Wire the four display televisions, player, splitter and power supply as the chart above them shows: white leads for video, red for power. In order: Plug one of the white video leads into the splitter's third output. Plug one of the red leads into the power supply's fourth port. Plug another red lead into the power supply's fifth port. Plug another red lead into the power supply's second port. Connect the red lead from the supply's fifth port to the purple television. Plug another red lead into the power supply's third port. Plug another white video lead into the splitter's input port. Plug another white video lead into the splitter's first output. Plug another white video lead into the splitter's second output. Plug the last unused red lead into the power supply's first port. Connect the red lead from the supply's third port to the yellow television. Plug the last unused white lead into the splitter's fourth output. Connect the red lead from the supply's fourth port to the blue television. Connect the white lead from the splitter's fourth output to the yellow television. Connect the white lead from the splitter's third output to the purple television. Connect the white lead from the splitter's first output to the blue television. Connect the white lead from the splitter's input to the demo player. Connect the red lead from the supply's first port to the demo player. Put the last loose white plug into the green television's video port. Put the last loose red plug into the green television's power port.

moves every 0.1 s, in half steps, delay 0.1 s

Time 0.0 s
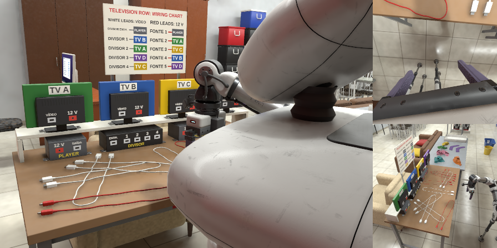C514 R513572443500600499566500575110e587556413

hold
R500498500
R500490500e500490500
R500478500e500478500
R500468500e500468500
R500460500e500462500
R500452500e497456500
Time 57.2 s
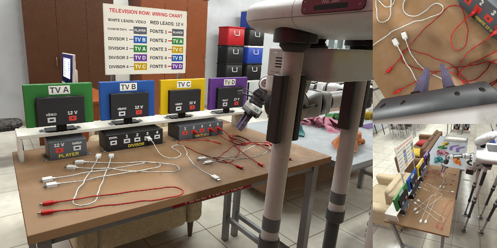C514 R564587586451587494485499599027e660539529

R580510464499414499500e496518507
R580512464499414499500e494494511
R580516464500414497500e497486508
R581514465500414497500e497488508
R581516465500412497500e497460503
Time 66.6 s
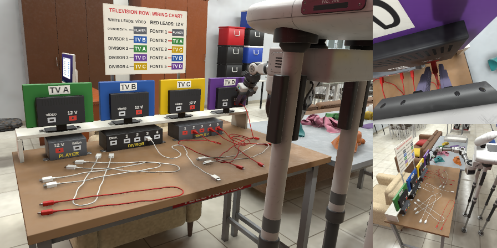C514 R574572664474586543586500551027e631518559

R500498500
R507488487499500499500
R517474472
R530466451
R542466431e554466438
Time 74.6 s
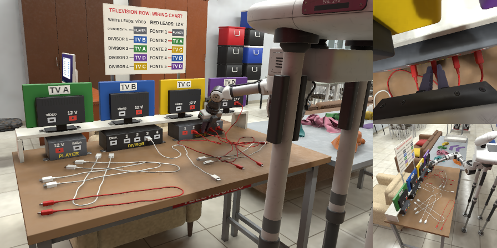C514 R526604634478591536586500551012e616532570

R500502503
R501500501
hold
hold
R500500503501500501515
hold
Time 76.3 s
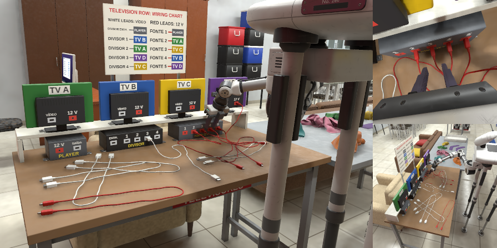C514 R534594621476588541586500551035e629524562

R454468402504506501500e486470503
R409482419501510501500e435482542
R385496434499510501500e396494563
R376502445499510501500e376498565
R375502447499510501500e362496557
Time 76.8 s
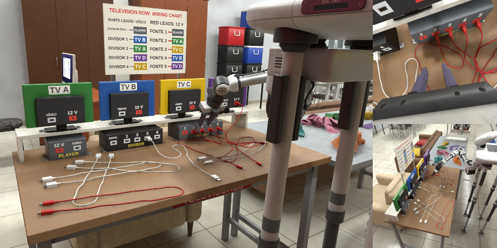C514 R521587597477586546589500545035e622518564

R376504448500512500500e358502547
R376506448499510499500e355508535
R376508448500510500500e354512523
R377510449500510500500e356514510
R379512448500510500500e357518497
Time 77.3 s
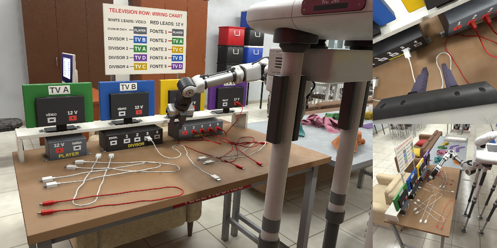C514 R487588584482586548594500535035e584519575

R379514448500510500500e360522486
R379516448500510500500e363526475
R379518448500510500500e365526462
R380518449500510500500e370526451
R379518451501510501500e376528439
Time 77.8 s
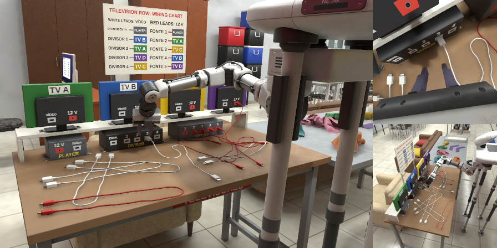C514 R454592570488586549597499526035e545525570

R389518455501510501500e392528435
R407516462500508500500e410526437
R428512472500506503500e435518448
R452508483e456514464
R475504491501500501500
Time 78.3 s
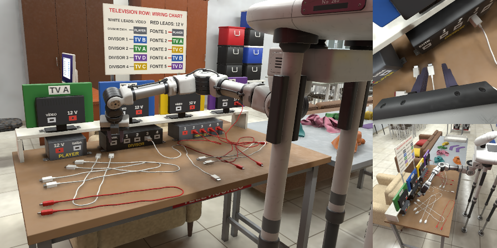C514 R427596558492586550599500517035e518531554

R489502497500500500500
hold
hold
hold
R501516501
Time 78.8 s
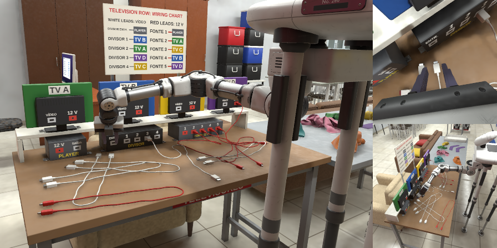C514 R424596557492586550599500517035e515533551

R500534500500502500500
R501548499
R501550499499502501500
R503544500
R500536500e494514497
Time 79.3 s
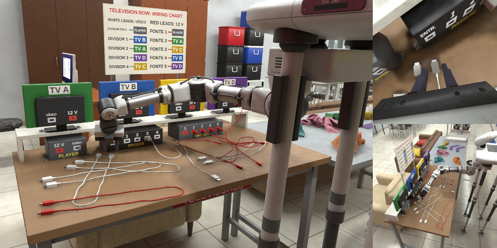C514 R424606557492587550599501515035e514538551

R499530499
R500524500500500500465
R501514501
R500504500
hold
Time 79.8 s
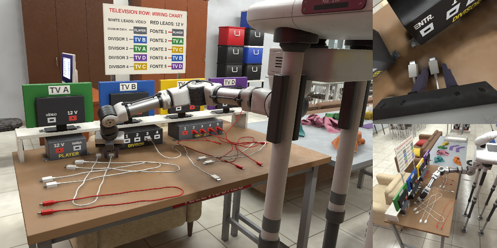C514 R424612557492586550599501515035e514541550

hold
hold
hold
hold
R499484501
R500460500500498500500
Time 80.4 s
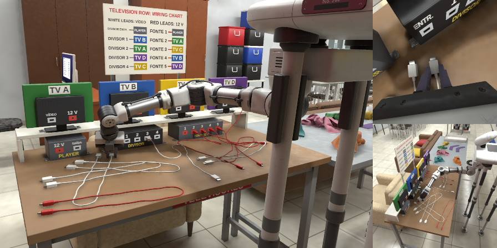C514 R424612557492586550599500515020e514541550

R509434497500490500500e517460517
R518426496500478500500e536446531
R533456499500458500500
R541500505499444499500
R520528526499456499500
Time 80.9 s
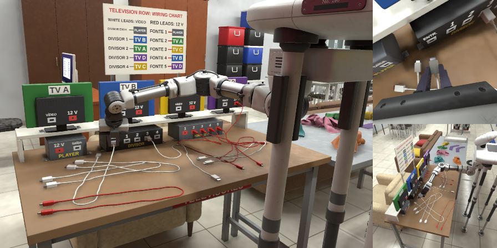C514 R428599556483586548595501532020e522532557

R491532542500478500500
R481528541500492500500
R486518528e494508497
R491506514
hold
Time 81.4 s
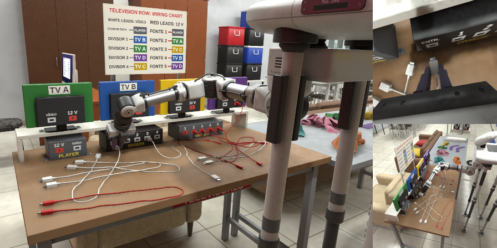C514 R428605565474587542586500552020e528536562

R500500500
hold
R500498503
R498494510501500499500
R496490518
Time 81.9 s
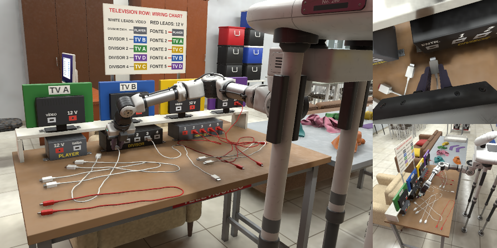C514 R428605565474587543586501552020e528536562

R494492520
R494494517
R496498513
R494500508
R493500510
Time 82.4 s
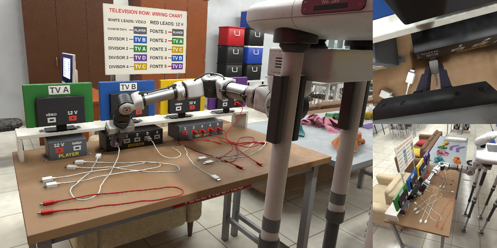C514 R426604570474587543586500552020e528536562

R493500513
R491500514
R490500515
R489500520
R487502521
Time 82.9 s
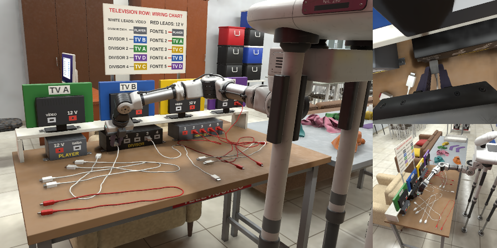C514 R425604572475587542586500551020e527536561

R489502520
R491502514
R494502508503500503500e499490499
R499500501e501492501
R500500500e503500503
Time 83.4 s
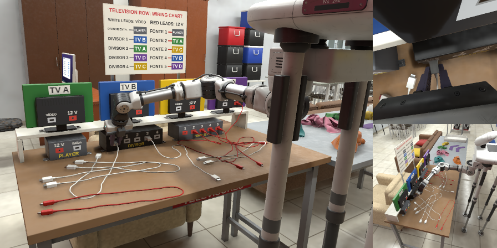C514 R425604573475587542586499551020e526536561

Re501500501
hold
hold
R499500501500500500515
hold
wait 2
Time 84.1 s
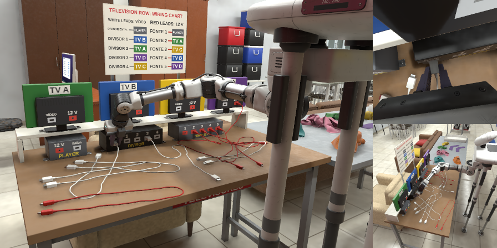C514 R425604573475587543586500551020e527536561

hold
hold
R503498497
R509488486
R516474473
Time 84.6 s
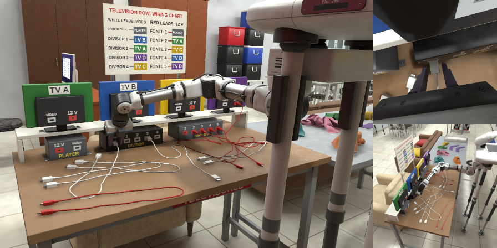C514 R425603572475587543586500551035e527536561

R526460455
R535452438e518458507
R543450421499498501500e523456509
R540452410500492500500e520462506
R508460411500472500500e503474497
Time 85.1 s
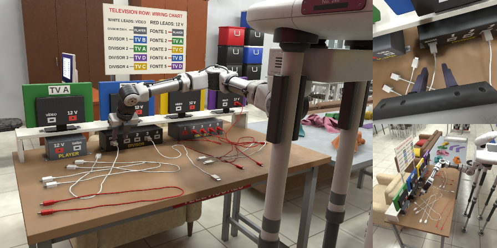C514 R434592557473586543585500553035e531528563

R465470419500448500500e493486493
R427490443499432499500e482508490
R404508468501424499500e470532487
R394524481501424499500e462546481
R397534483500426500500e456556476
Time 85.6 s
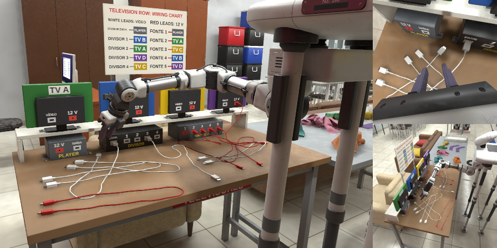C514 R419588541456587523545499589035e529527562

R412534485500436500500e458550471
R431532489501448501500
R451522492500464503500
R469516497499478501500
R484508498500488500500
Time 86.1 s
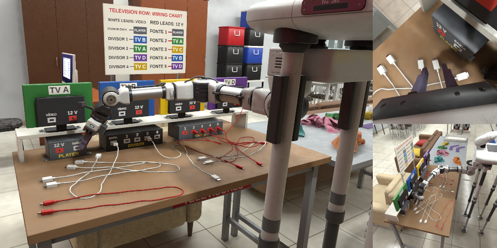C514 R400596537450587500499500600035e518539554

hold
hold
hold
R499518501
R496536501
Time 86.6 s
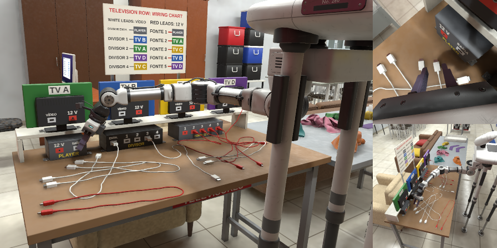C514 R398596537450587498496500600035e516541553

R493550501500502500500
R493552501e494522491
R497546500
R500536503
R500530500
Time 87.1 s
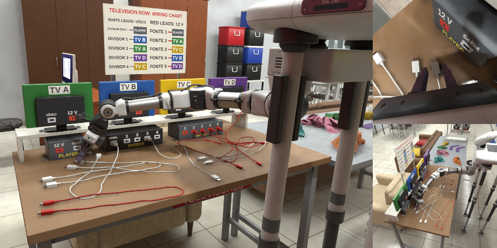C514 R397609538450587498497500600035e515547551

R500524500500500500465
R500514500
hold
R500510500500500500500
hold
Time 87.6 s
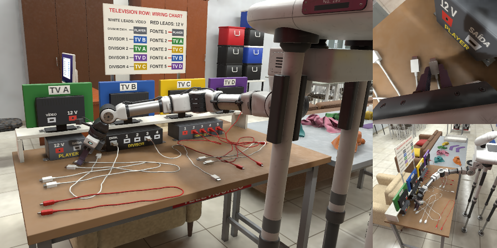C514 R397612537450586497496501600021e515550551

hold
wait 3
R503488503
R506466503504504499500
R517436503501510499500e514454517
R535422510501520499500e525438529
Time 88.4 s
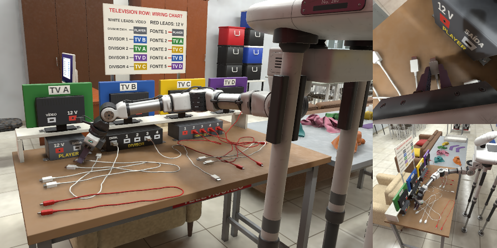C514 R397609537450586499497499600020e516548552

R562428529500536500500e548438543
R586446545499552499500e560442547
R600464556499562499500e566448544
R606482559499566499500e562460537
R607502560499566499500e561472533
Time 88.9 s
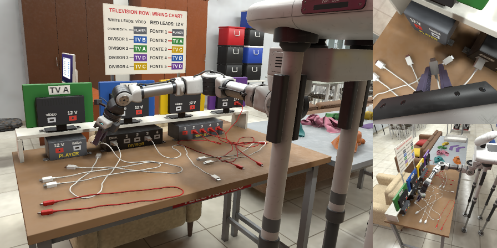C514 R416593546453587518534499594020e528532562

R604520560499566499500e551482526
R594540565499562499500e541502522
R576550569500554500500e531516517
R545550568500538500500e515522510
R512540561500524500500
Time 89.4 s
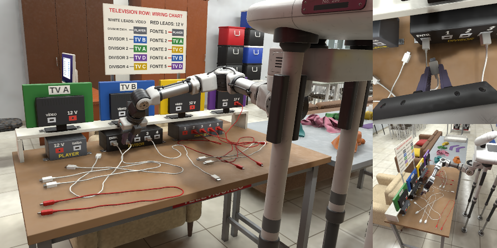C514 R441599563470587540580499560020e541530569

R495528547
R490516530
R493506515501500499500
hold
R500500500500500500500
